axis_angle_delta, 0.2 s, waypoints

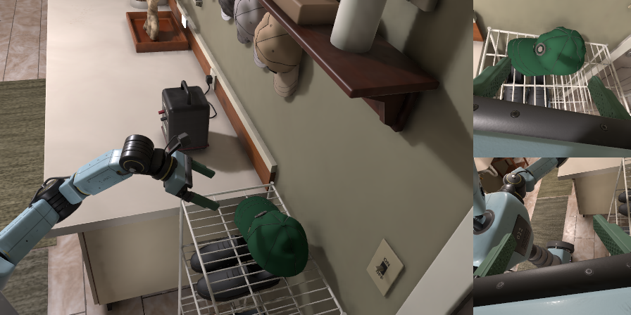R 331 -91 1336, -31 79 -52, 95 29 -12, 110. L 558 379 1179, 83 -20 -52, -20 -98 6, 110. Camera 316 -304 1908, 31 70 -65, 94 -32 10

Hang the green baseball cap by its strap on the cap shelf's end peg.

right position: 0.0 -0.1 0.0
left position: 5.2 0.8 -1.0; rotation: 0.15 0.40 0.91 12.1
